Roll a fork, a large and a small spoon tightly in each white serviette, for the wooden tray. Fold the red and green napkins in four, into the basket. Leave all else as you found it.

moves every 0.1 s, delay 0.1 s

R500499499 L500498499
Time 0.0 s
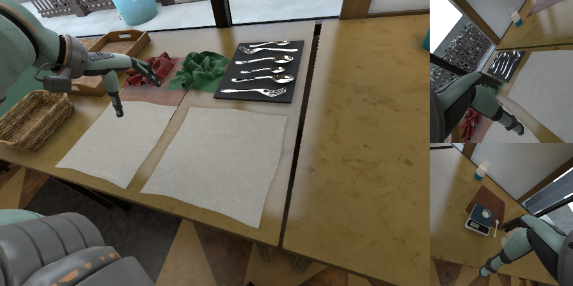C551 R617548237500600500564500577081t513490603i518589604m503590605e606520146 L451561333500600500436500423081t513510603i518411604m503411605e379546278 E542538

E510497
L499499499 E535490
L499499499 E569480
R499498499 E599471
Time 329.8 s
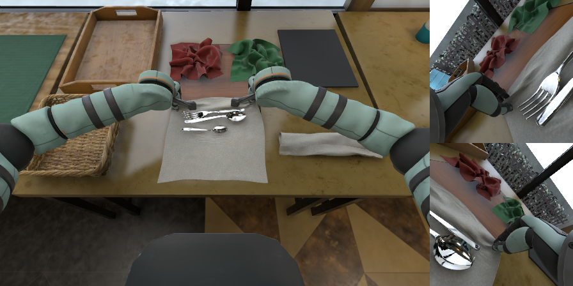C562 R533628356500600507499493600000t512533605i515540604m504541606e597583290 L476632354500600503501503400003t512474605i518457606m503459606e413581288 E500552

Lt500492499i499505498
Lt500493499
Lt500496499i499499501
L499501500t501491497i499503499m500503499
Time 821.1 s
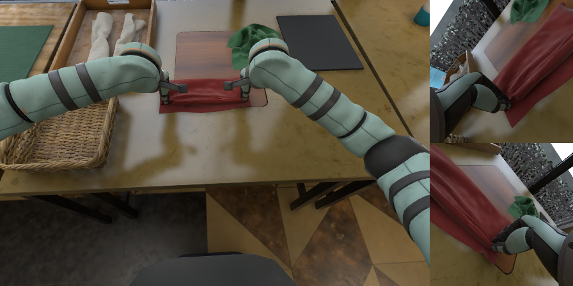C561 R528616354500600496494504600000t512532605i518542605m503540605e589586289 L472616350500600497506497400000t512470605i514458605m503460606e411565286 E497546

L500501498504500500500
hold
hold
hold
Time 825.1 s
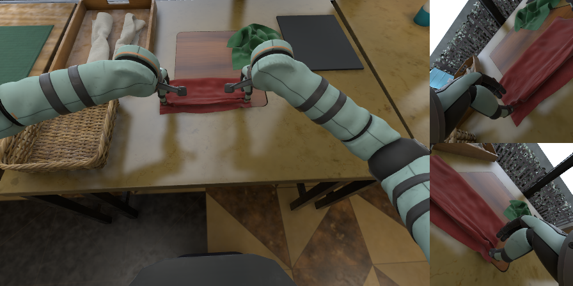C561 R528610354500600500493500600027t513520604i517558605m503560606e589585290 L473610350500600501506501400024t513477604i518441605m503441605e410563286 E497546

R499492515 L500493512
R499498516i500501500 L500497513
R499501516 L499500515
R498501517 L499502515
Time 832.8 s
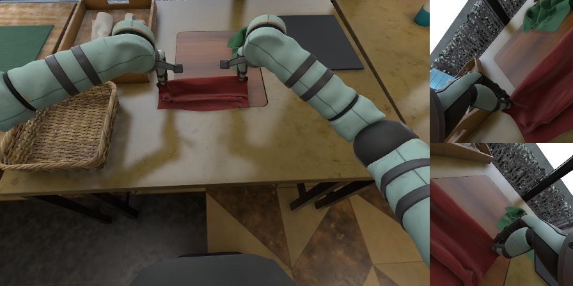C561 R526609367500600500493500600000t513530604i518541605m504540605e582580294 L470609362500600501506501400000t512469606i518457606m502459607e414562288 E497546

R501482491502501500500 L500482492
R501482491502501500500 L500482492501500501500
R500482491 L500482492501499501500
R500482491501500500500 L500482493501499500500
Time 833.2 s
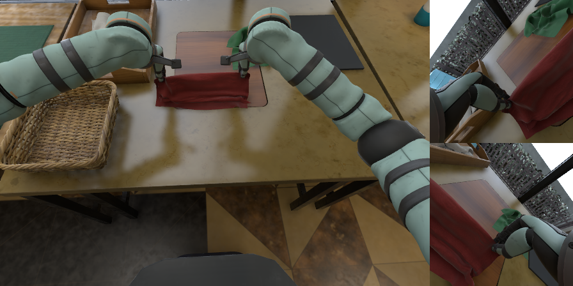C561 R526602364499600503494497600000t513530604i518541605m504540605e584579295 L470602359500600503506503400000t512469606i518457606m502459607e412559288 E497546

R501482492502500500500 L501482493502500500500
R501482492 L501482492
R501482491502500500500 L500482492501500500500
R500482490502500500500 L500482492502500500500
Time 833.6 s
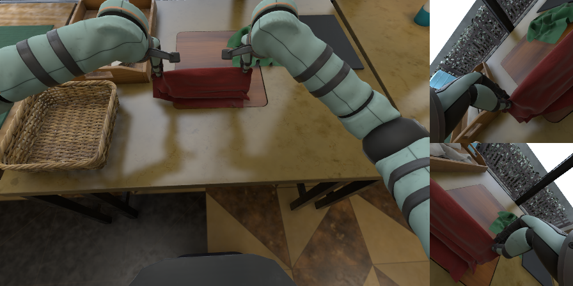C561 R526594361499600505494495600000t513530604i518541605m504540605e586578295 L470594356500600505506505400000t512469606i518458606m502460606e410556287 E497546

R500482490502500500500 L501482492502500500500
R500482490502500500500 L500482492502500501500
R501482490502500500500 L501481492502500500500
R501483491502500500500 L501482492502500500500
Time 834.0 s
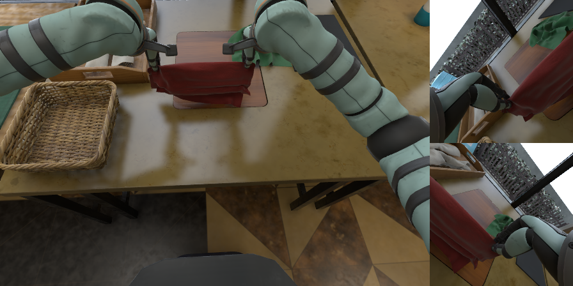C561 R526587357499600509494491599000t513530604i518541605m504540605e587576295 L470587353499600509506509401000t512469606i518458606m502460606e408552286 E497546

R501489494 L500489495
hold
hold
hold
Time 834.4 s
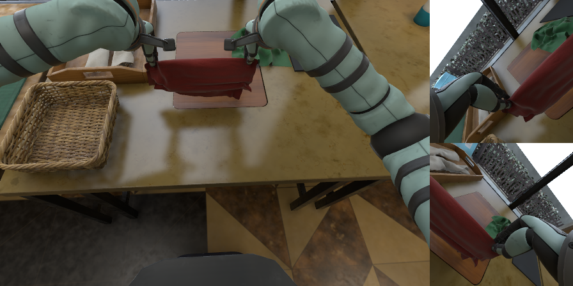C561 R527584355499599510494490599000t513530604i518541605m504540605e587576296 L470584352499600510507510401000t512469606i518458606m502460606e408551286 E497546

hold
hold
hold
R500498499
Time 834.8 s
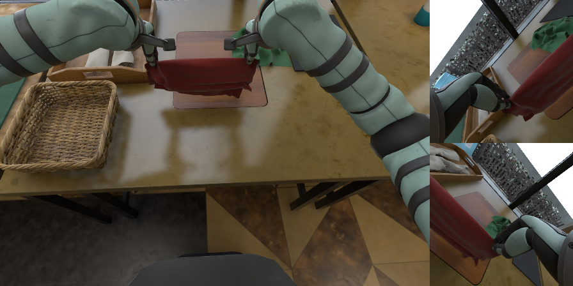C561 R527584355499599510494490599000t513530604i518541605m504540605e587576296 L470584352499600510506510401000t512469606i518458606m502460606e408551286 E497546

hold
hold
hold
hold
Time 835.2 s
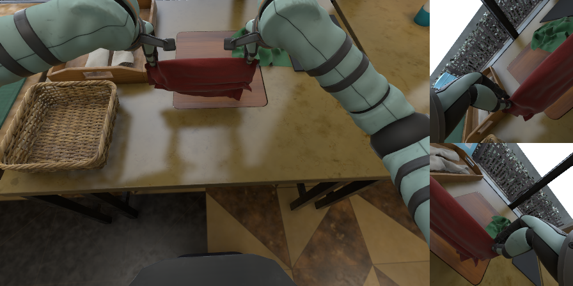C561 R527584355499599510494490599000t513530604i518541605m504540605e587575296 L470584352499600510506510401000t512469606i518458606m502460606e408551286 E497546

hold
hold
hold
hold
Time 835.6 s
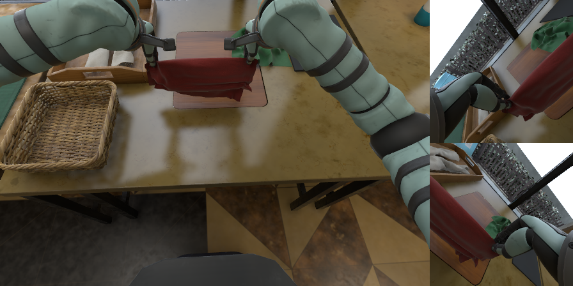C561 R527584355499599510494490599000t513530604i518541605m504540605e587576296 L470584352499600510506510401000t512469606i518458606m502460606e408551286 E497546

hold
hold
hold
hold
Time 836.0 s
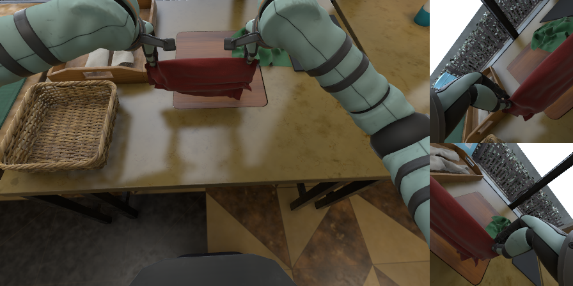C561 R527584355499599510494490599000t513530604i518541605m504540605e587576296 L470584352499600510506510401000t512469606i518458606m502460606e408551286 E497546

hold
R500494502 L500494502
R499489505 L500489505501500500500
R499488506 L500488506
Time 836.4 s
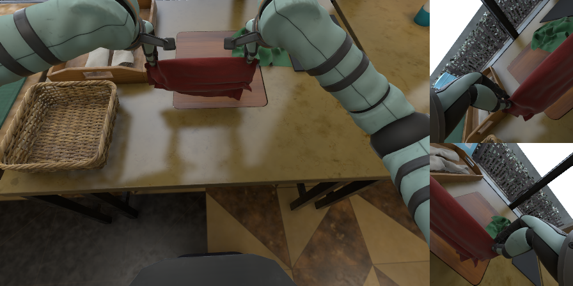C561 R526582356499599510494490599000t513530604i518541605m504540605e586574297 L470582353499600510506510401000t512469606i518458606m502460606e408550287 E497546

R500488506 L500488506
R500487507 L500488506
R500489506501499499500 L500489506
R500492503 L500493503
